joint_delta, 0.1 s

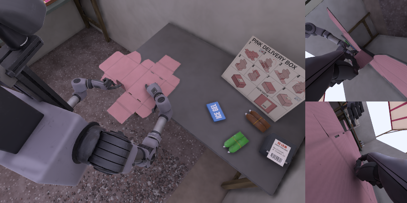R joints 7 5 70 -110 43 68, 555 -125 793, 57 9 -81, 35 87 34, 0, tips 32 81 91, 27 112 121, 5 40 64, -11 37 59, -27 36 54. L joints 0 10 73 -77 64 -25, 511 139 877, 91 -41 2, 40 90 18, 0, tips 33 -78 94, 27 -111 121, 5 -40 64, -11 -37 59, -27 -36 54. Torso joints 483. Base. Camera -4 -402 1810, 41 22 -88, 36 -93 -6

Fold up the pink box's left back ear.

R498497495495494494500t502493507i500495502m500501500r500500500l500500500 L531482485454467536500i500502501m500500500r500500500l500500500 B500500500
